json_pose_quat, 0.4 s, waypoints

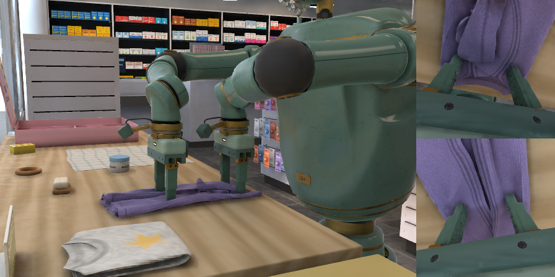R 517 -1 17, 3 0 -100, 4 -100 0, 56. L 354 -2 16, 0 0 -100, 1 -100 0, 66. Base. Camera 781 823 267, -40 -90 -15, -92 40 1
{"right": {"position": [0.517, -0.001, 0.017], "rotation": [0.002, -1.000, -0.018, -0.017], "gripper": 0.056}, "left": {"position": [0.354, -0.002, 0.016], "rotation": [0.001, 1.000, 0.006, 0.002], "gripper": 0.066}, "base": [0.000, 0.000, 0.000]}

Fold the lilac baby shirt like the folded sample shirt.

{"right": {"position": [0.517, 0.000, 0.015], "rotation": [0.003, -1.000, -0.018, -0.016], "gripper": 0.070}, "left": {"position": [0.354, -0.002, 0.014], "rotation": [0.000, 1.000, 0.004, 0.004], "gripper": 0.079}}
